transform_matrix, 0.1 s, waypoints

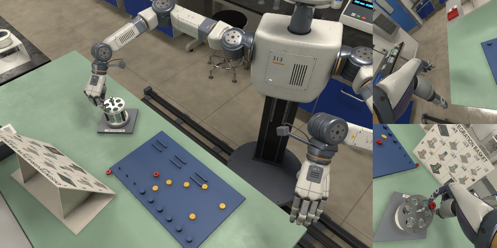R 367 -702 126, 0 0 -100, 100 -1 0, 0, tips 3 38 124, 28 58 125, 7 45 69, -10 42 62, -21 40 56. L 608 112 230, 0 0 -100, -100 0 0, 96, tips 15 12 123, 21 -106 124, 4 -106 125, -13 -107 122, -28 -104 102. Base. Camera 1084 14 1008, -61 -28 -74, -37 93 -6
right matrix: 0.008 1.000 0.001 0.367 1.000 -0.008 -0.002 -0.702 -0.002 0.001 -1.000 0.126; gripper: 0.000; thumb: 0.003 0.038 0.124; index: 0.028 0.058 0.125; middle: 0.007 0.045 0.069; ring: -0.010 0.042 0.062; little: -0.021 0.040 0.056
left matrix: 0.001 -1.000 -0.001 0.608 -1.000 -0.001 0.000 0.112 0.000 0.001 -1.000 0.230; gripper: 0.096; thumb: 0.015 0.012 0.123; index: 0.021 -0.106 0.124; middle: 0.004 -0.106 0.125; ring: -0.013 -0.107 0.122; little: -0.028 -0.104 0.102
base: 0.000 0.000 0.000

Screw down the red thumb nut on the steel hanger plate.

right matrix: 0.009 1.000 0.000 0.367 1.000 -0.009 -0.003 -0.702 -0.003 0.000 -1.000 0.125; thumb: 0.014 0.045 0.123; index: 0.023 0.048 0.122; middle: 0.006 0.045 0.069; little: -0.022 0.041 0.056
